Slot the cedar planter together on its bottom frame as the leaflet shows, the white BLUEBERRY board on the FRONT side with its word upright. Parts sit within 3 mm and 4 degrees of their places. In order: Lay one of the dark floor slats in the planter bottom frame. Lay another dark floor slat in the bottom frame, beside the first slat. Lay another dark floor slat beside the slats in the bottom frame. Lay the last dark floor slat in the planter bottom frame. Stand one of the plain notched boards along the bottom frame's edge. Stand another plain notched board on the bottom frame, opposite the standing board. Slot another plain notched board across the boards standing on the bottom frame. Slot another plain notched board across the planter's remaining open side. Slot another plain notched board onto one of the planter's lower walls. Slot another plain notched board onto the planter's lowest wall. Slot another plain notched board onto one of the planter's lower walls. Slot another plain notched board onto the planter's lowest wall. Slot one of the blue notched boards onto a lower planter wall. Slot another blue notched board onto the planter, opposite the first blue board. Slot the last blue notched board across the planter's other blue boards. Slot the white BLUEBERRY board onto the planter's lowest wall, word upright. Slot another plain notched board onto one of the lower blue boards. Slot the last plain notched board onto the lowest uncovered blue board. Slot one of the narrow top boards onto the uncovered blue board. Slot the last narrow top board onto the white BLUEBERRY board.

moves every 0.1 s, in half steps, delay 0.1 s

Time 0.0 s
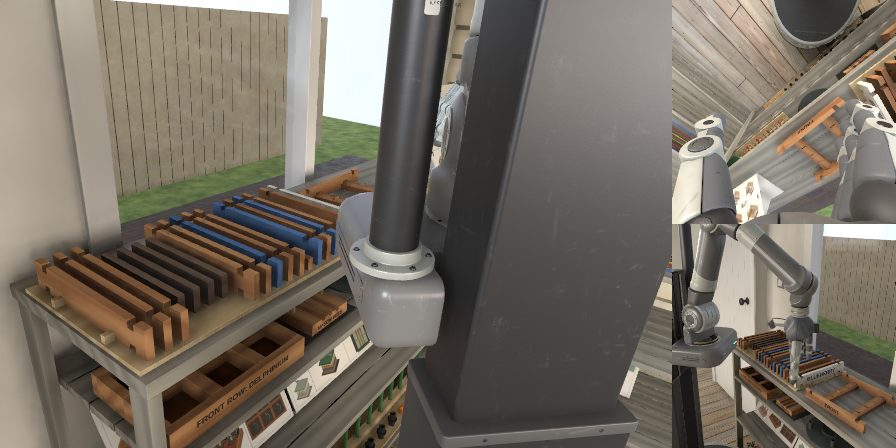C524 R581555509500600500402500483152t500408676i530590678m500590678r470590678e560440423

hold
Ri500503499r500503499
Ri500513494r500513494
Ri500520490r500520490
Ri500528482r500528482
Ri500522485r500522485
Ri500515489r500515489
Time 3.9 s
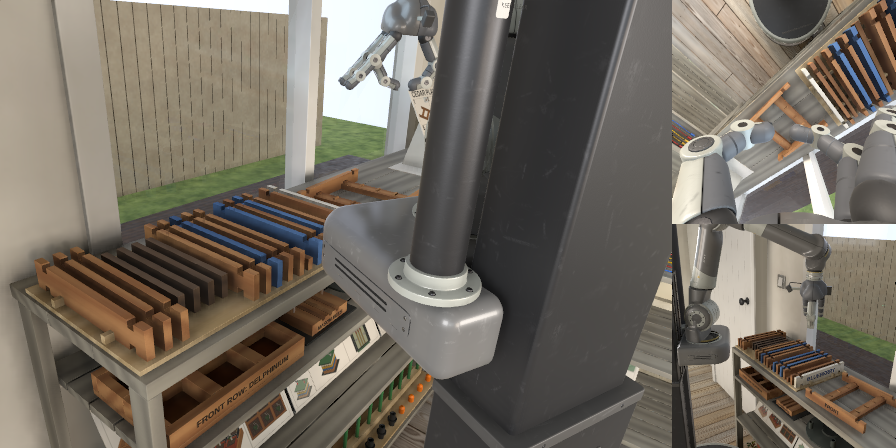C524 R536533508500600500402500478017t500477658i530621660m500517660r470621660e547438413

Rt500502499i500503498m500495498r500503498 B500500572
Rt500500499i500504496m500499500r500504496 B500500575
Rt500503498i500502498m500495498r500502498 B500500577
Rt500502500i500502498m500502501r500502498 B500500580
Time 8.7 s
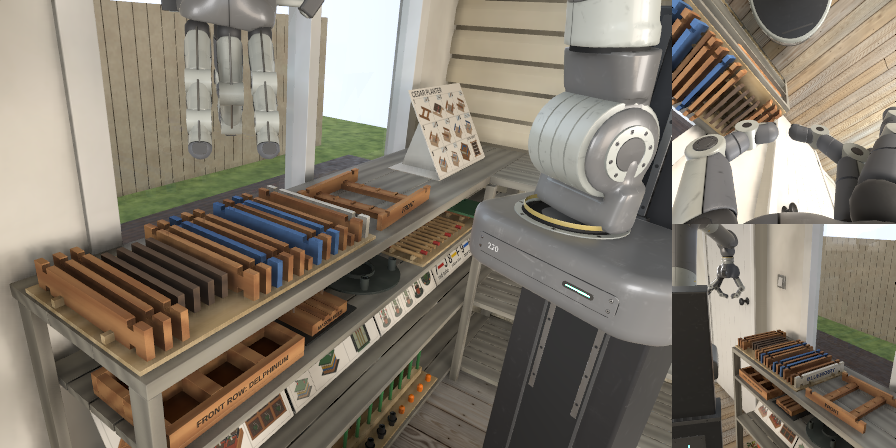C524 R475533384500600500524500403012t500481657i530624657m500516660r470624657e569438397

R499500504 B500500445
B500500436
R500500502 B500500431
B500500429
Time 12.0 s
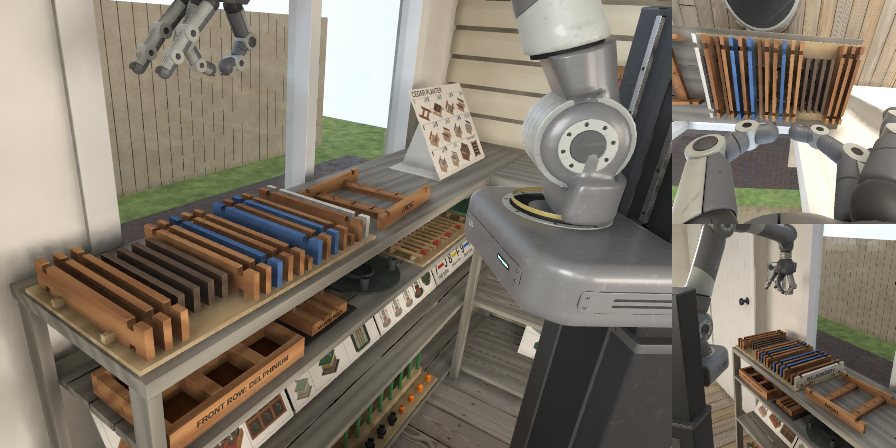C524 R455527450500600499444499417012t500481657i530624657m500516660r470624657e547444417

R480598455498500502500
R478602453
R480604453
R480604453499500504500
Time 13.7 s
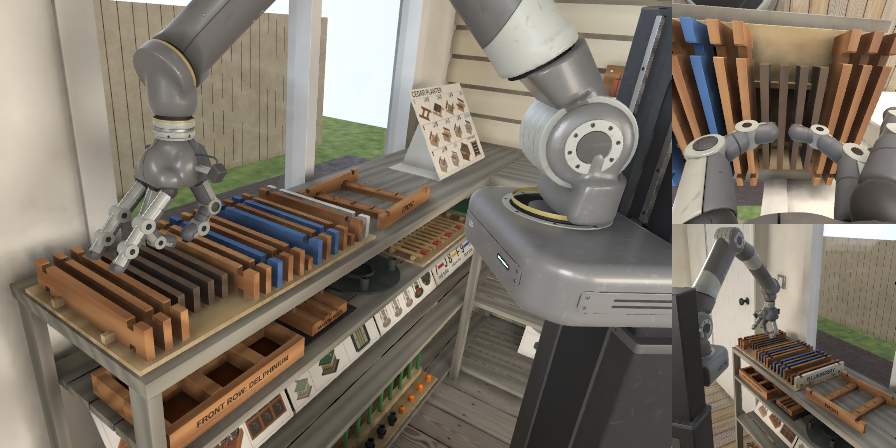C524 R443590424498600497443496418012t500481657i530624657m500516660r470624657e522460413

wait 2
R491510506
R481520515
R474530517498500502500
R474532517
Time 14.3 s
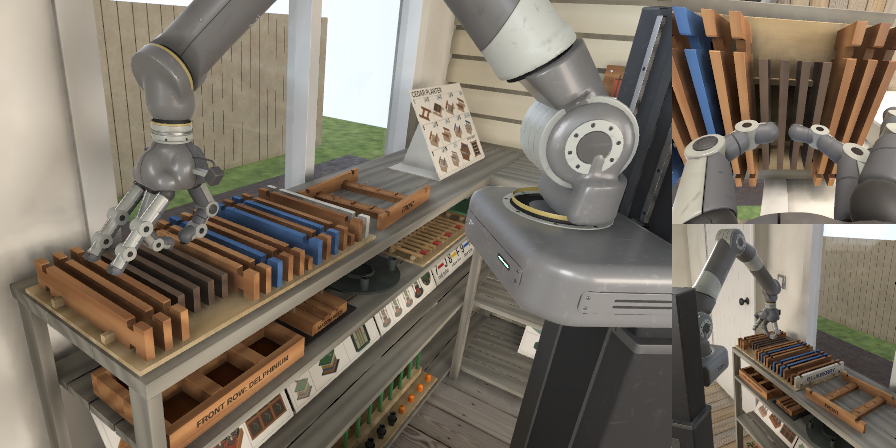C524 R441592426498600497443496418012t500481657i530624657m500516660r470624657e519463414

R483530515
R490528508
R495522503
R498516500
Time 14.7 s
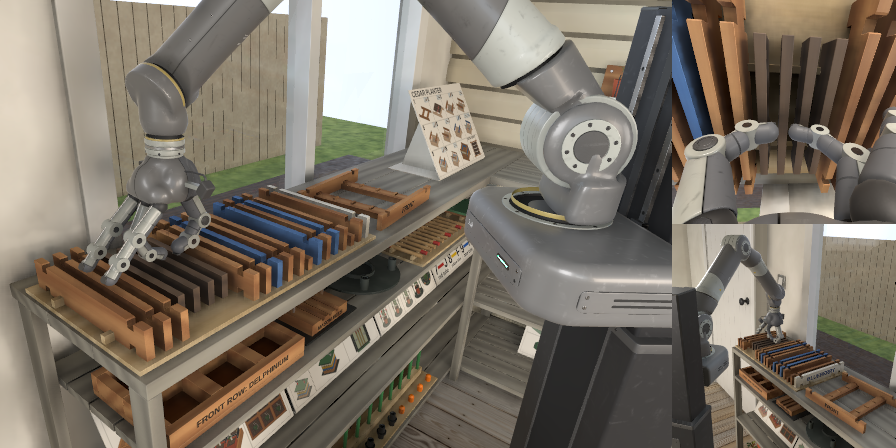C524 R437599429498600496443495418012t500481657i530624657m500516660r470624657e514468416

R500508500
hold
hold
Rt500503502m500496500
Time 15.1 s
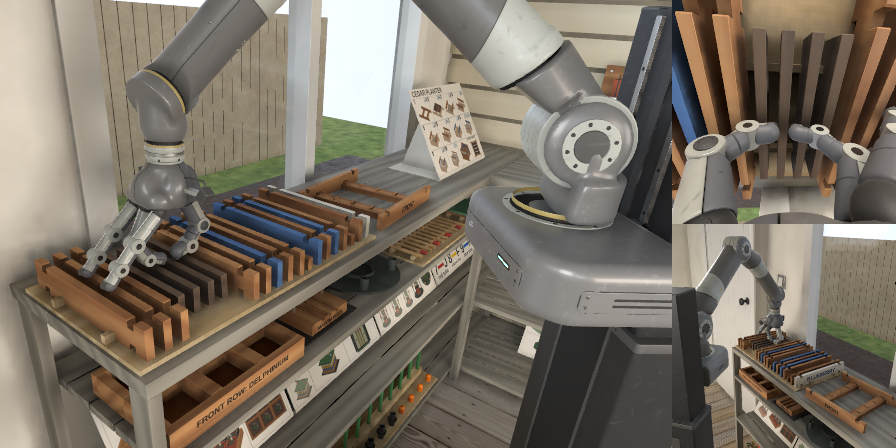C524 R437601429497600496443495418011t500482657i530624657m500516660r470624657e513469416

Rm500495500
Rt500503501m500495500
Rt500503501m500495500
Rt500503501m500499500
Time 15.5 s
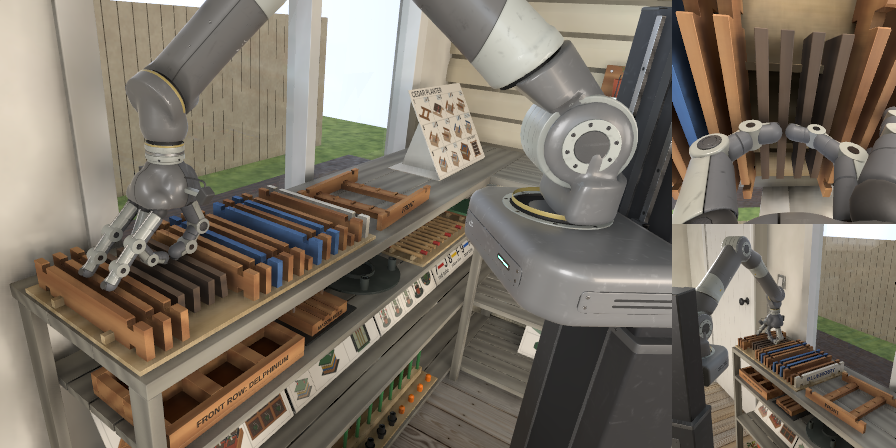C524 R437601429497600496443495418003t500485657i530624657m500512660r470624657e513469416

Rt500503501
Rt500503501m500500499
Rt500503501
Rt500499500m500496498
Rt500501499i500495505m500492496r500495505
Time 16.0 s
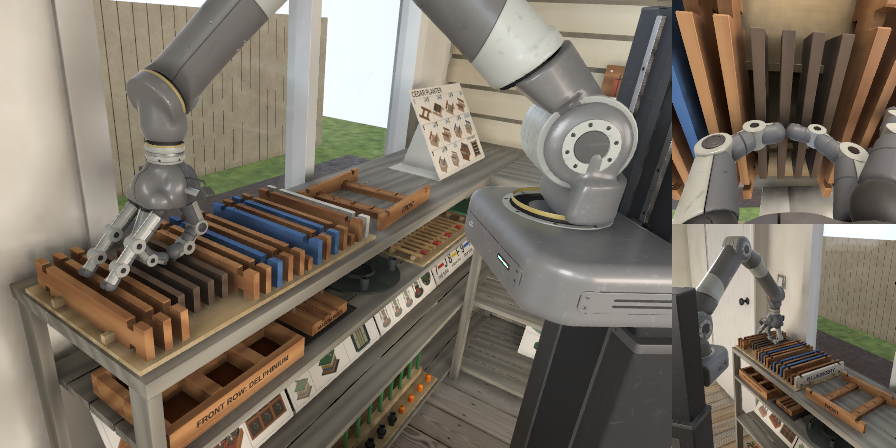C524 R437601429497600496443495418000t500490657i530624657m500513661r470624657e513469416

Rt500502498i500493506m500488494r500493506
Rt500503498i500493506m500489494r500493506
Rt500504498i500492506m500491495r500492506
Ri500492506r500492506
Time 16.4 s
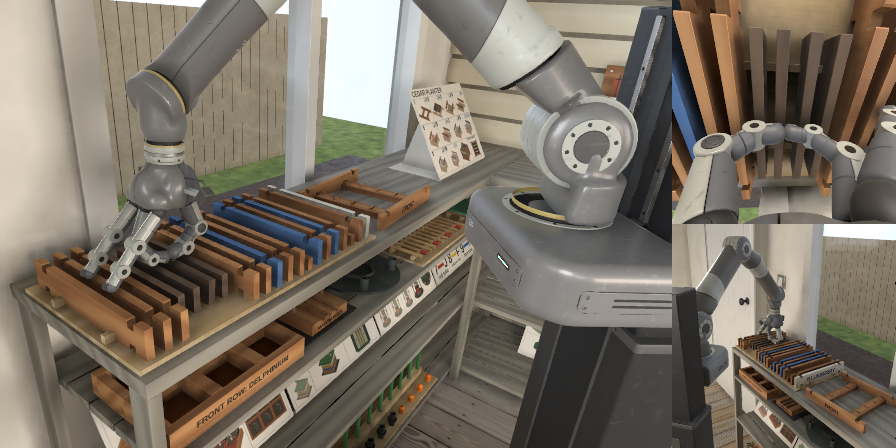C524 R437601429497600496443494418000t500489656i530620661m500508659r470620661e513469417

hold
Ri500492506m500492496r500492506
hold
Ri500492506r500492506
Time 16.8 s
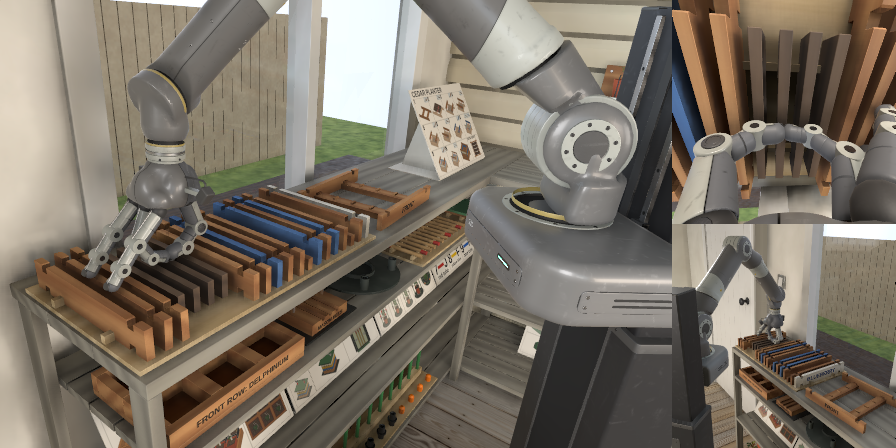C524 R436601428496600495443493418000t500490656i530618663m500508659r470617663e514469417

R504502503r500492506e495504485
R504496503i500492506
R504488503i500492505r500492505
R502482500t500500501i500492505m500498499r500492505
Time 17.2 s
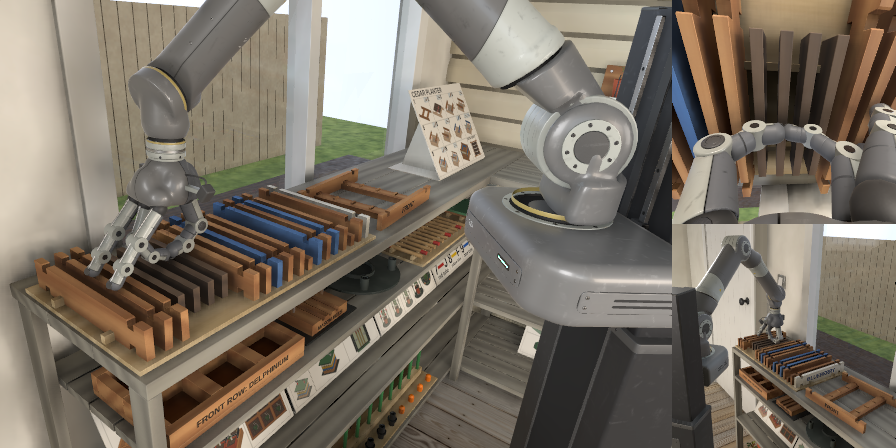C524 R437600429496600495443493418000t500490656i530613667m500508659r470613667e514468416

R502482502t500499501i500494504m500500499r500494504
R505488507i500496502r500496502
R508496512i500499500m500499499r500499500
R508500512i500502498r500502498
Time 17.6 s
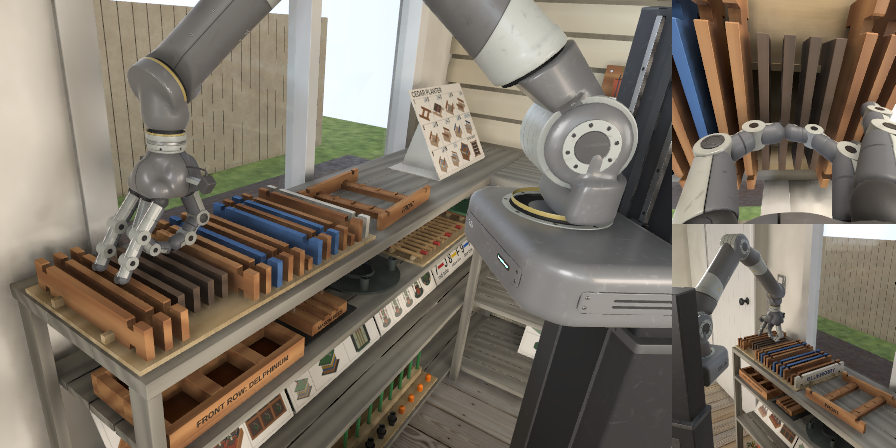C524 R438597430497600496443495418000t500489657i530605672m500509660r470605672e515467416

R507502507i500504497r500504497
R504506503i500504498m500498499r500504498
Rr500503498
R500504502i500502499
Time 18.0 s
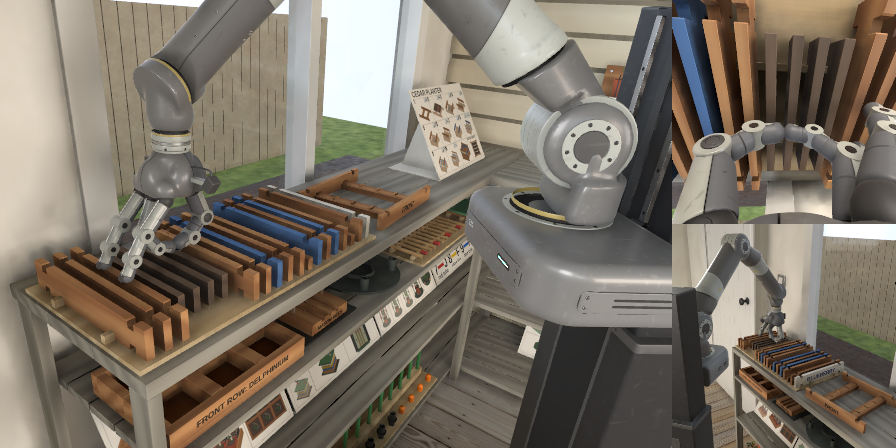C524 R439598431497600496443495418000t500489657i530609669m500509660r470609669e516466416

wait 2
Rt500501500r500501500
Ri500502499r500502499
Rt500497501i500508495m500502500r500508495
Rt500493501i500513490m500506500r500512491
Rt500493501i500512490m500507500r500512490
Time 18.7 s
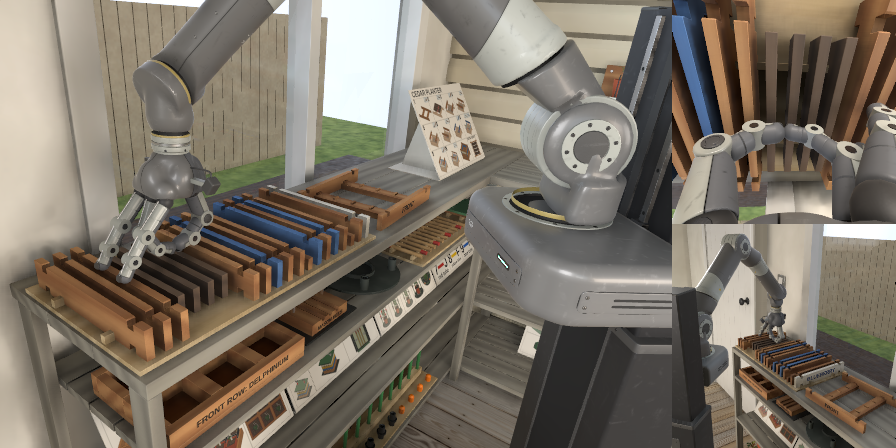C524 R439598431497600496443495418000t500489657i530613666m500510660r470613667e515467417

Ri500505495
Ri500505496
Ri500505496
Rt500499500
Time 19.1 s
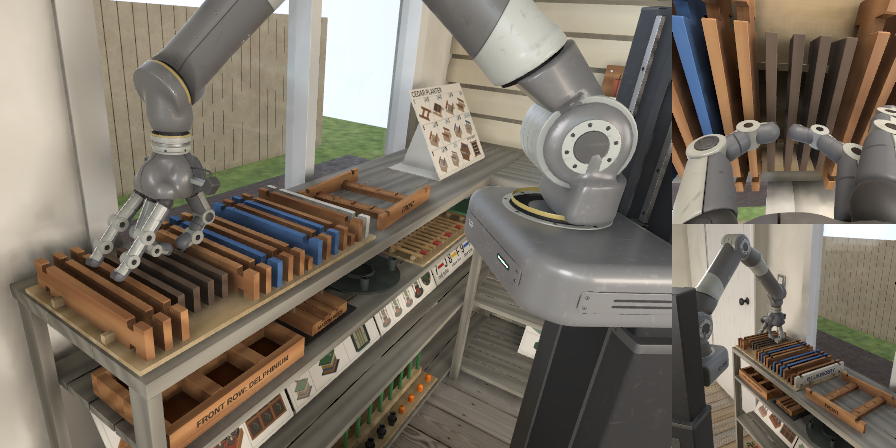C524 R439598431497600496443495418011t500482658i530620661m500516660r470624657e515467417

R500488500i500503497
R500472500
R505456495
R511446486
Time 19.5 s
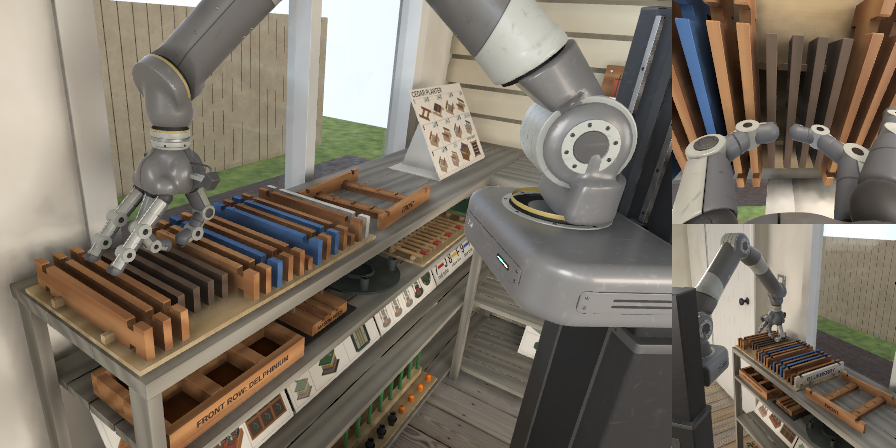C524 R439595431497600496443495418012t500482658i530624657m500516660r470624657e517465416

R515452476
R517468473
R515494476
R511516484
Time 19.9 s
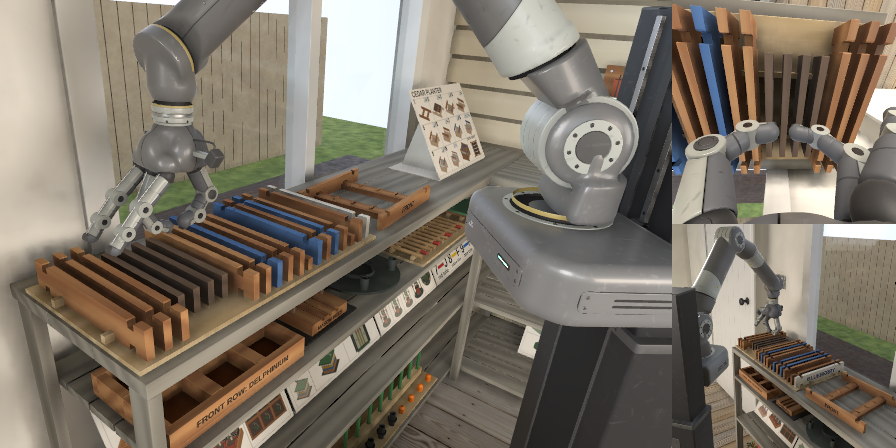C524 R442585427497600496443495418012t500481658i530624657m500516660r470625657e523459414

R506526491
R501526496
R500516500
hold
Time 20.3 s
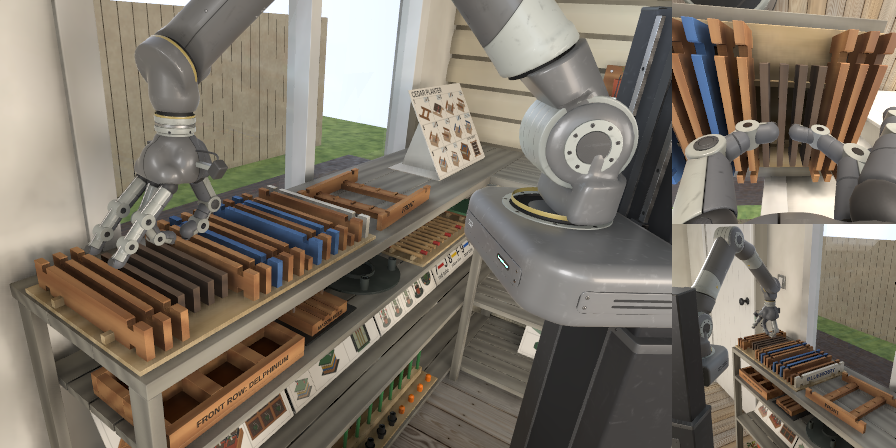C524 R443590424497600496443495418012t500481658i530624657m500516660r470625657e522460413

R500500500
hold
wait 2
R498502502
R486516510
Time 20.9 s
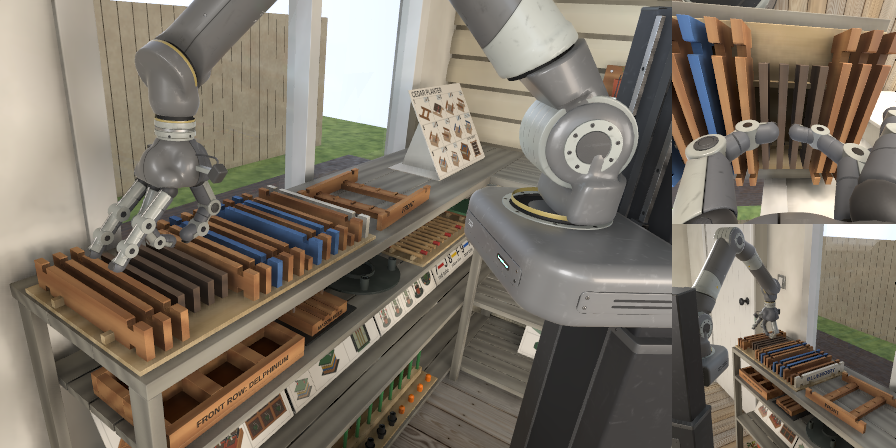C524 R443590424497600496443495418012t500481658i530624657m500516660r470625657e522460413

R474530519
R474540519500500498500
R479540514
R488532508
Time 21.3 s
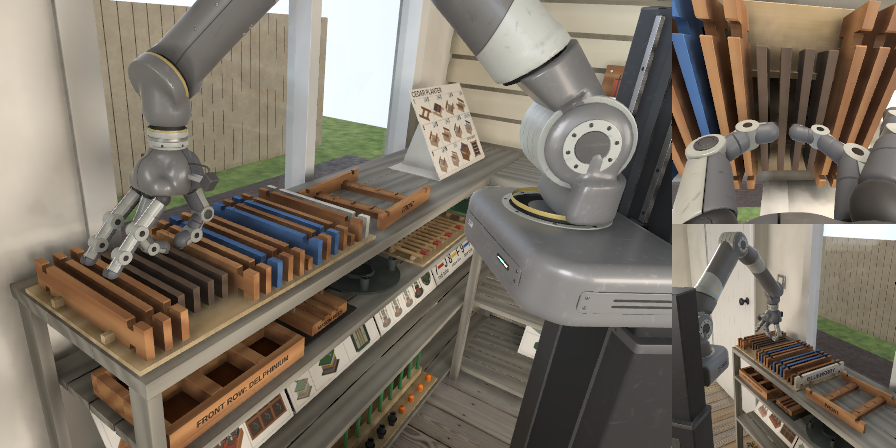C524 R439596428498600496443496418012t500481658i530624657m500516660r470625657e516466415

R495524503
hold
R500504500
hold
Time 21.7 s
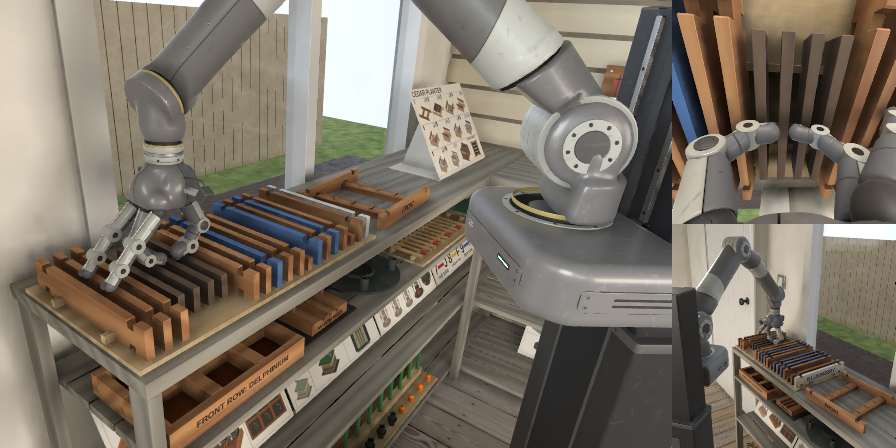C524 R437601429498600496443496418011t500482657i530624657m500516660r470625657e513469416

hold
Rt500503501m500495500
Rt500504501
Rm500495500
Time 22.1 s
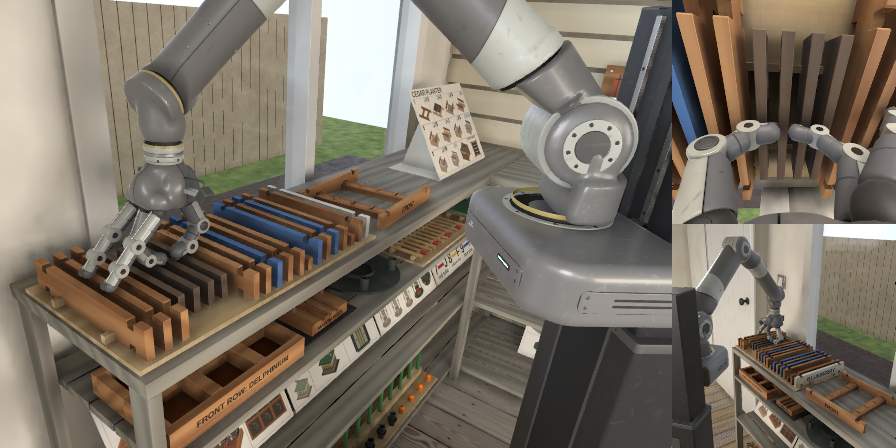C524 R437601429498600496443496418007t500484657i530624657m500515660r470625657e513469416

Rt500503501m500495500
Rm500500499
Rt500502501m500501499
Rt500503501
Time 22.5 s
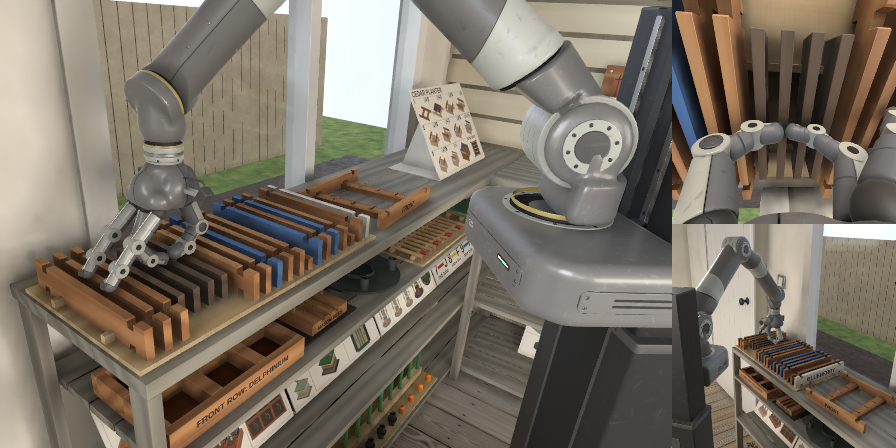C524 R437601429498600496443496418002t500488657i530624657m500513661r470625657e513469416

hold
Rt500500501
Rt500499500i500499501m500496498r500498502
Rt500501499i500493506m500492496r500495504
Rt500503498m500490495r500493506
Ri500492506r500492506
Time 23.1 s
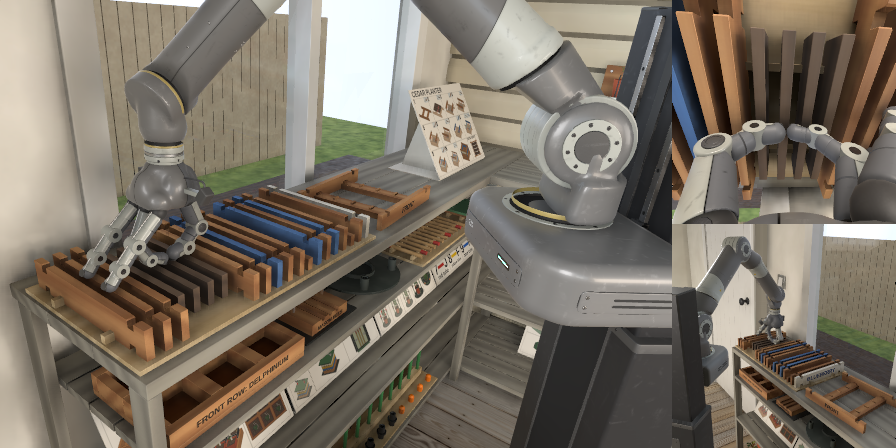C524 R437601429498600496443496418001t500489656i530623658m500513660r470623658e513469416

Rt500503499i500492506m500493497r500492506
Rt500503499i500492506r500492506
Ri500492506r500492506
Rt500504499m500493497
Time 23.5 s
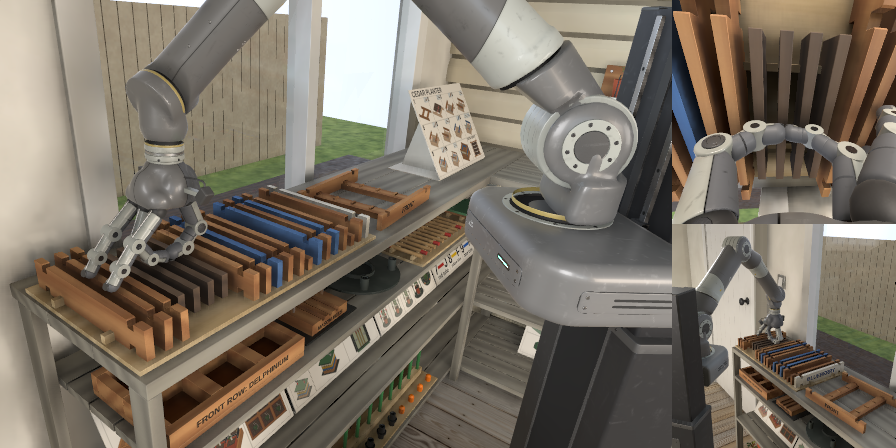C524 R437601428497600495443494418000t500490656i530619661m500509658r470619661e513469416

Ri500492506r500492506
hold
R500500500500500500500t500504498i500492506r500492506
Rm500493496
Rt500503498i500492505r500492505
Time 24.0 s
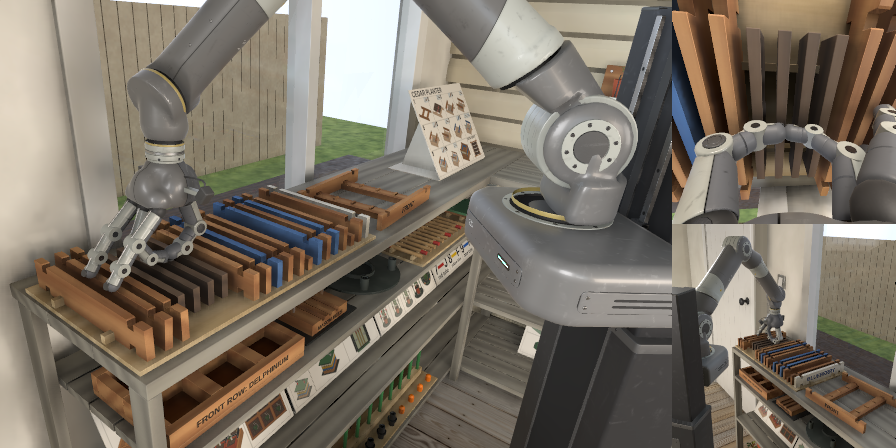C524 R436601428496600494443492418000t500491656i530616664m500509659r470616664e514469417

Ri500492505m500494496r500492505
Ri500492505r500492505
R504502503t500499500i500492505m500500499r500492505
R504496503t500498500i500492505m500501500r500492505
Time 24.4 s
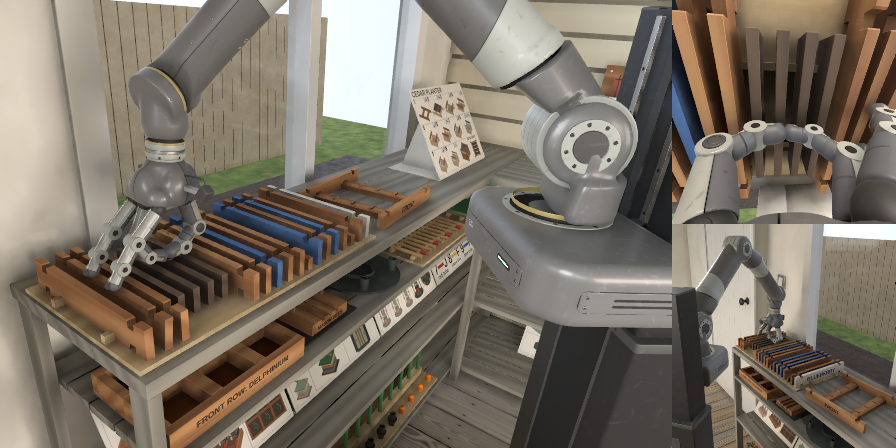C524 R436600428495600493443492418000t500491656i530612666m500509659r470612666e514468418

R502488502i500492505m500501500
R502482502t500499500i500497502r500497502
R504480503t500501500i500502499m500498499r500502499
R505486507t500503499i500502499m500495497r500502499
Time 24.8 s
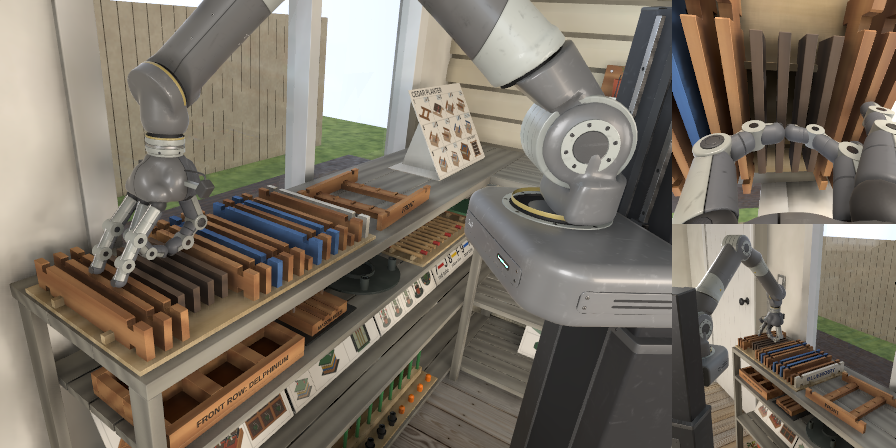C524 R436598429496600494443493418000t500489656i530605671m500511659r470605671e515467417

R506496509t500504498i500496502m500493496r500496502
R508502512t500504498i500493504r500492504
R506504509t500501500i500492505m500499500r500492505
R503504505t500499501i500495502m500501501r500495503
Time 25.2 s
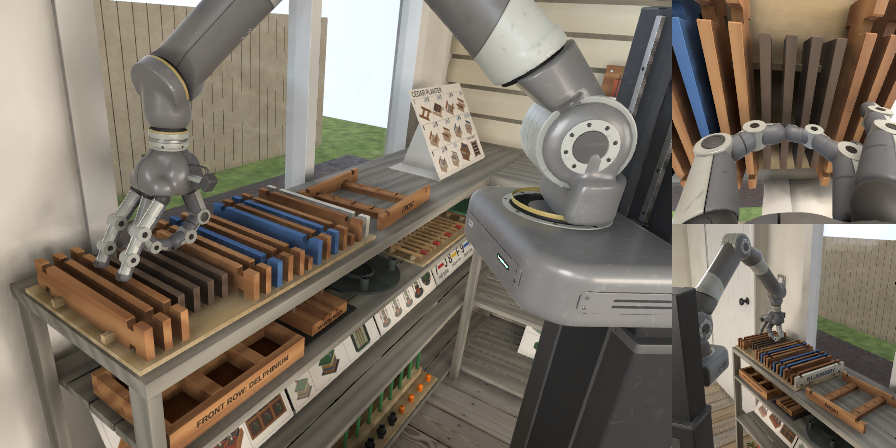C524 R438596430497600494443493418000t500490656i530604672m500509658r470603672e516466417

R502506500i500502499r500503499
Rt500499500i500507496r500507496
Rt500500499i500510495m500498499r500509495
Rt500503498i500505497m500495497r500504497
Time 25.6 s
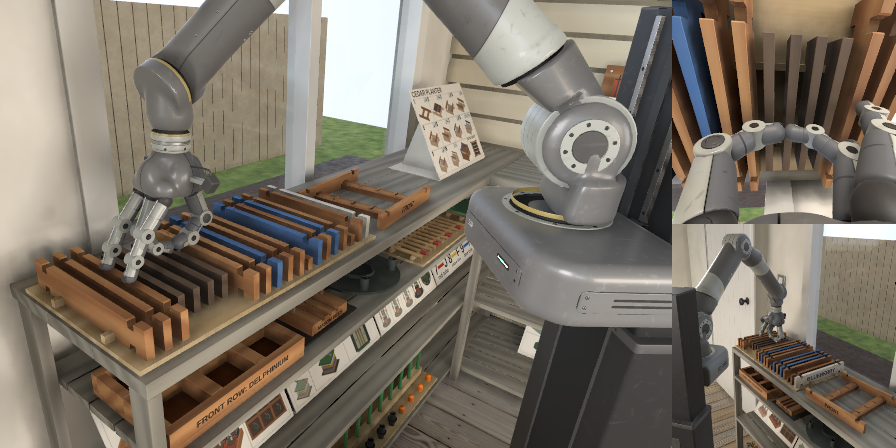C524 R438597431497600495443494418000t500489657i530602673m500510659r470602673e516466418

Rt500504498i500497501m500493496r500497501
Ri500497501m500495497r500498501
Rt500497500i500507495m500501499r500507496
Rt500491501i500518488m500508501r500514491
Rt500490502i500519487m500510502r500516489
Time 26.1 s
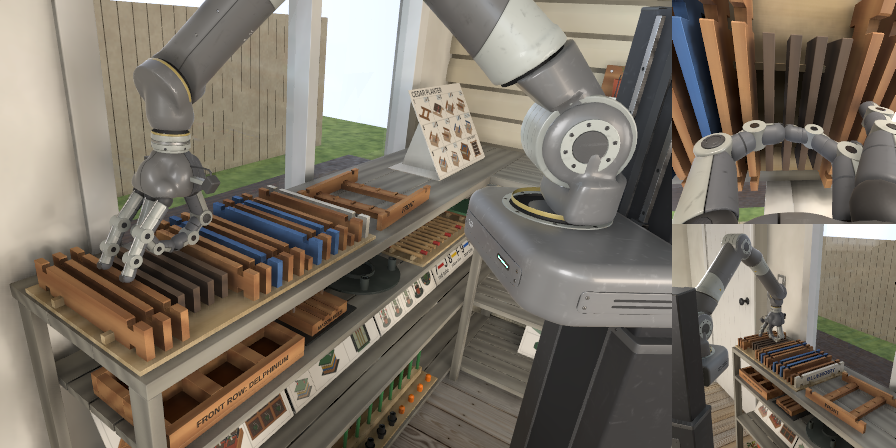C524 R438597431497600495443494418000t500489656i530606670m500509658r470606670e516466418

Rm500508502r500513490
Rt500496501m500503501r500508493
R500490502t500499500
R500474502i500502498
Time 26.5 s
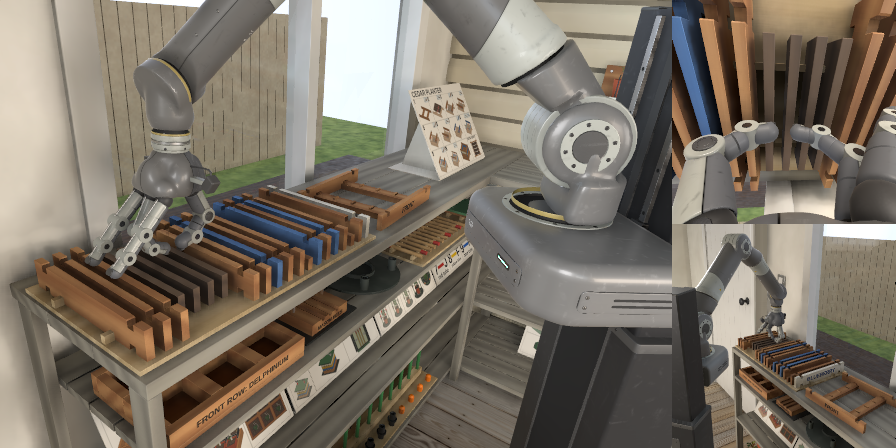C524 R438597431497600495443494418014t500480658i530623658m500518660r470623659e516466418

R505458497
R511446488
R514450478t500501500m500499500
R517466475
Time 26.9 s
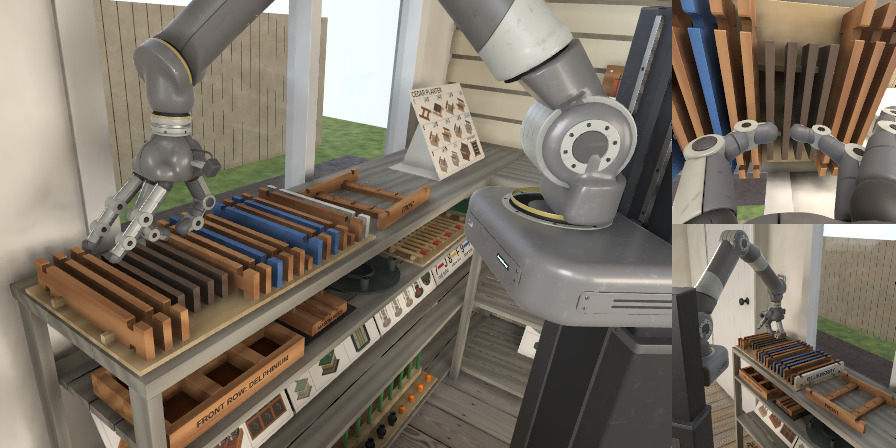C524 R439589430496600494443493418014t500480657i530623659m500518660r470624657e520462417

R515490476
R512514482
R506524489
R503526496
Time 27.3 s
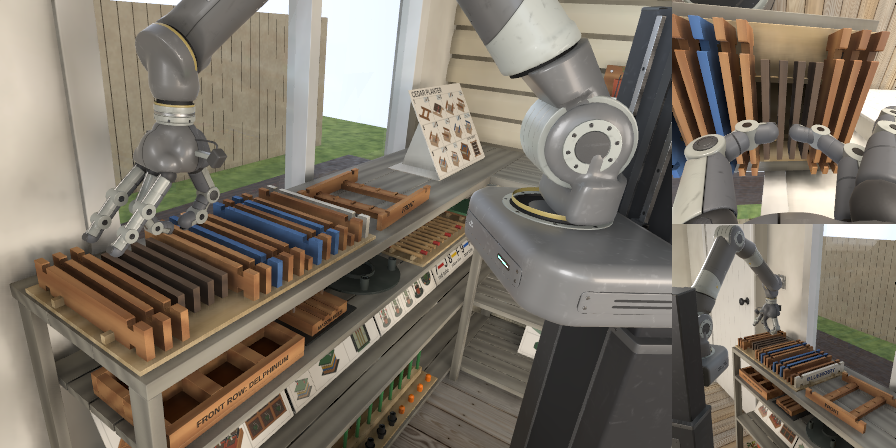C524 R443586425496600495443494418012t500481657i530623659m500517660r470624657e524459414

R500518500
R500508500
hold
hold
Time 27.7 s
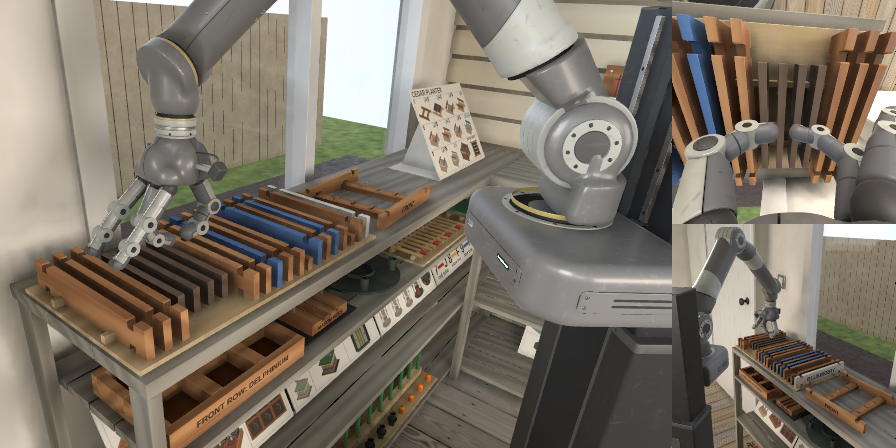C524 R443590424497600495443494418012t500481657i530623659m500517660r470624657e522460414

hold
hold
R486516510
R474532519502500498500
R472542521
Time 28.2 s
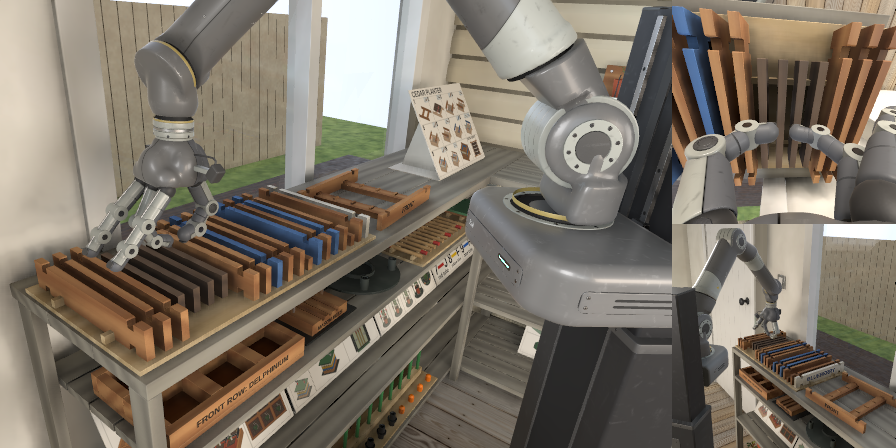C524 R441592426497600495443494418012t500481657i530623659m500517660r470624657e521461415

R477542516
R488534508
R495524503
R500512500
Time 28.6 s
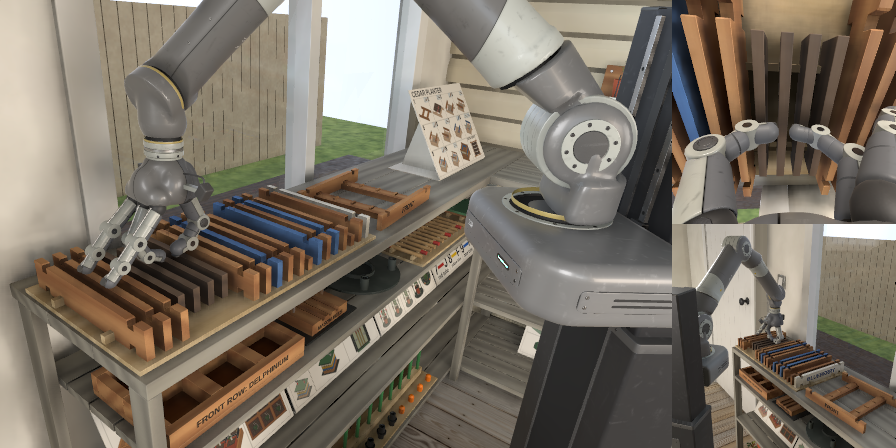C524 R437600429498600495443495418012t500481657i530623659m500517660r470624657e514468417

hold
R502502500t500500501
hold
Rt500503501i500502498m500496500
Rt500504501m500495500
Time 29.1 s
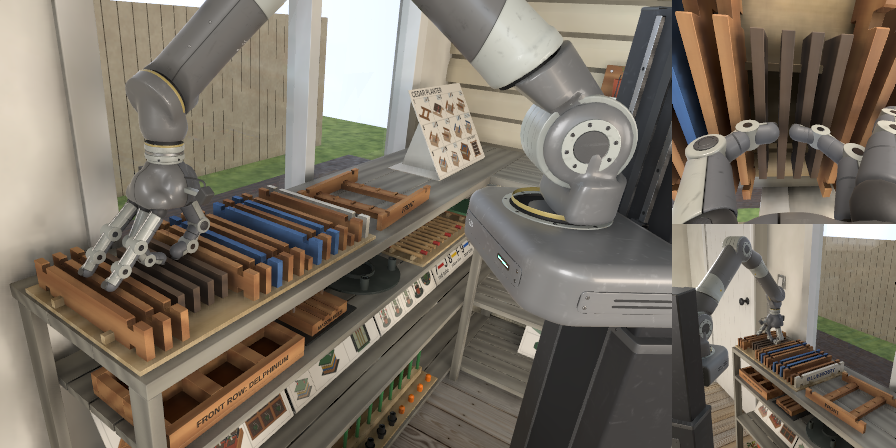C524 R437601429497600496443495418011t500482657i530623659m500517660r470624657e513469417

Rm500495500
Rt500503501m500495500
Rt500500499i500502498m500497498r500499501
Rt500502498i500499500m500494496r500496503
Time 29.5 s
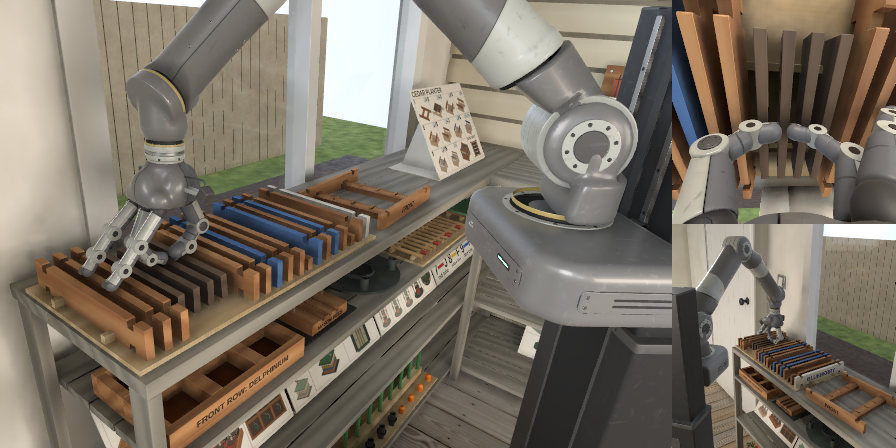C524 R437601429497600496443495418005t500485658i530622659m500514661r470624657e513469417

Rt500504497i500495504m500490494r500493506
Ri500492506r500492506
Rt500505497i500491507m500490494r500492506
Ri500491507r500492506
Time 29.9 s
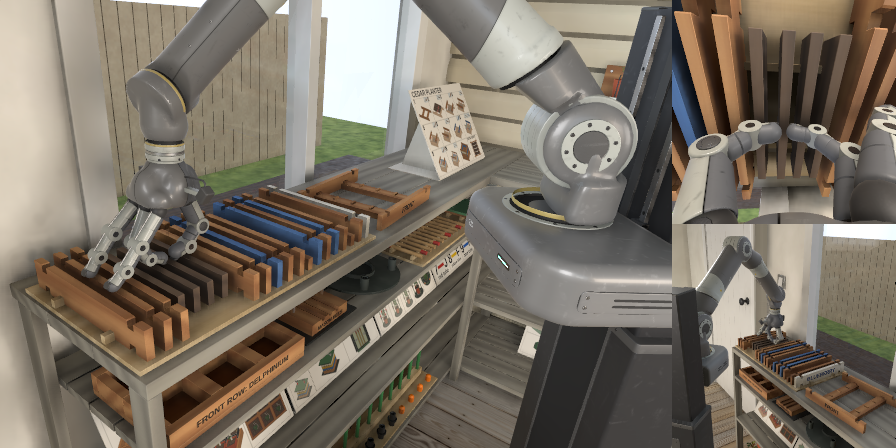C524 R437601429497600495443494418005t500485657i530617663m500513661r470618662e513469417

Rr500492505
Rt500505498i500493505m500489494r500492505
R502506500505500497500i500493505r500492505
hold
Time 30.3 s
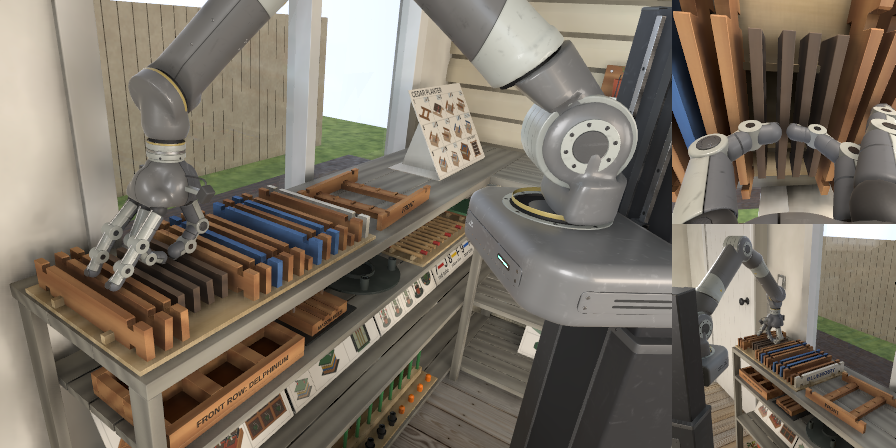C524 R437601428496600494443493418005t500485657i530615665m500513661r470614665e514469418

R502506502r500492505
R502500502
R502492502
R502486500
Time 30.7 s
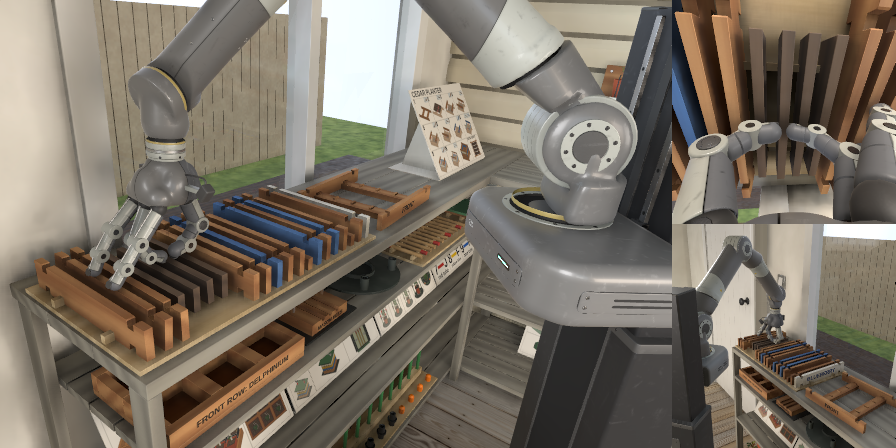C524 R437600429496600494443493418005t500484658i530613667m500513661r470611667e514468418

R502480500i500495503m500490493r500494504
R503484505r500494503
R504490509i500497502r500495503
R508498512i500495503r500495503
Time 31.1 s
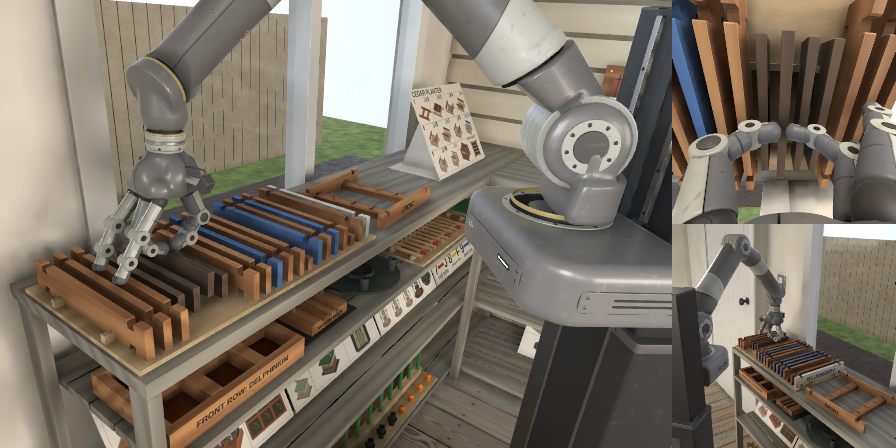C524 R437597429497600496443495418005t500484658i530607671m500512660r470603671e515467417

R508500512
R505504507t500507496i500498501m500491495r500495503
R502506502i500499500r500495503
Ri500499500r500495503
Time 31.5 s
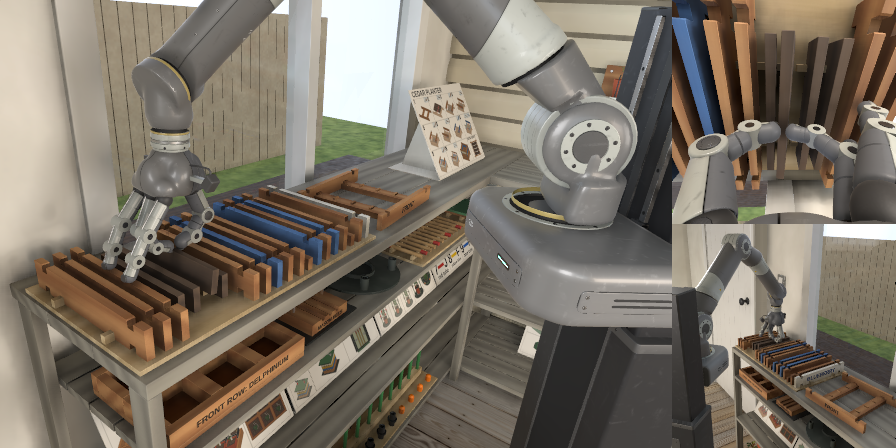C524 R439597431498600496443495418005t500484659i530603673m500512660r470598674e516466418

Ri500498501
Ri500496502
hold
Rt500505497i500498501m500493497r500498501
Rt500502499i500501500m500498499r500499500
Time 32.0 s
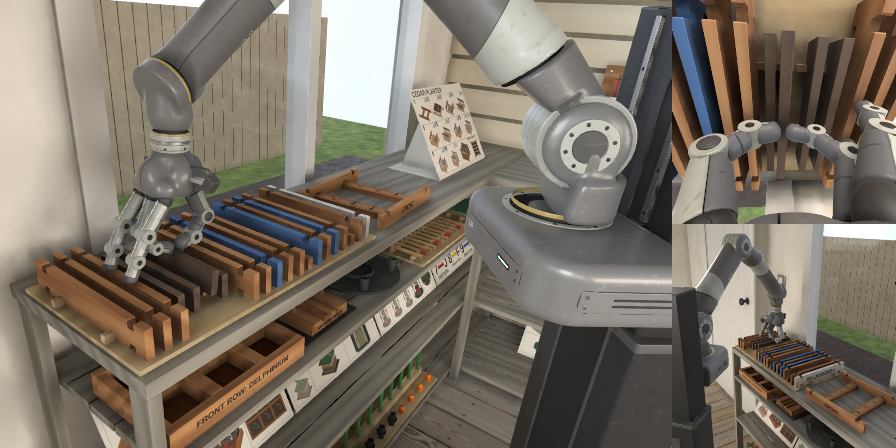C524 R438597431497600495443495418005t500484659i530600674m500512660r470597675e516466418

Rt500499500i500502499m500501500r500501500
Rt500497500m500502500r500499500
R500502500t500496500m500504500r500499501
Rt500497500
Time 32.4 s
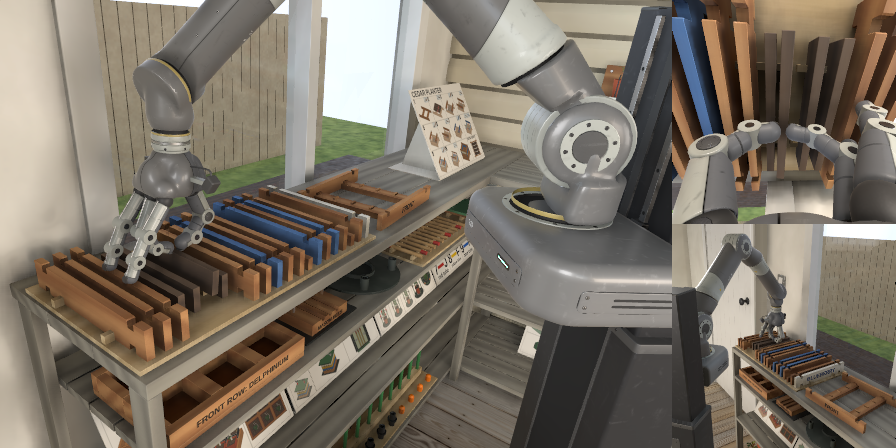C524 R439597431497600495443495418006t500483658i530601674m500513660r470598675e516466418

hold
hold
hold
hold
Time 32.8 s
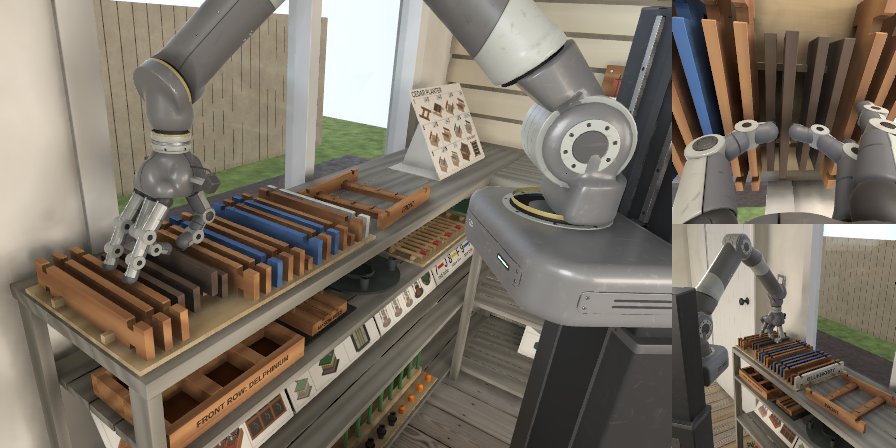C524 R439597431497600495443495418013t500480659i530602674m500516661r470599675e516466418

R498502498r500498501
hold
Rr500497501
hold
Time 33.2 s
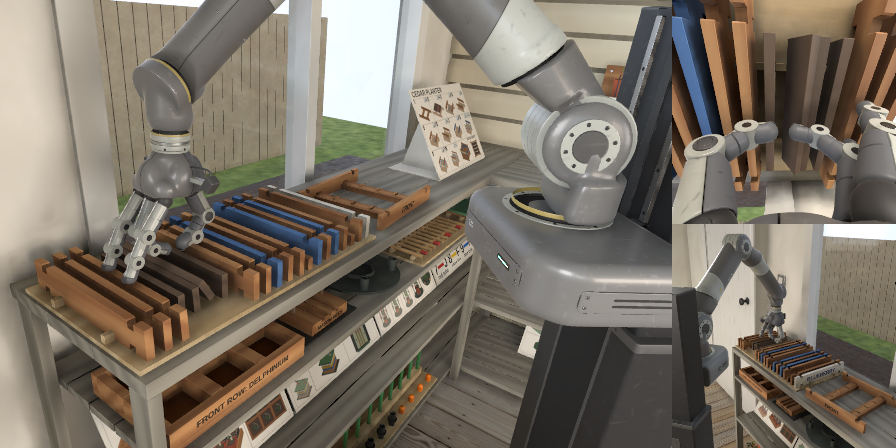C524 R438597431497600495443494418013t500480658i530601674m500516660r470599675e516466418

Rr500497501
hold
R500500500
R496490497502500498500
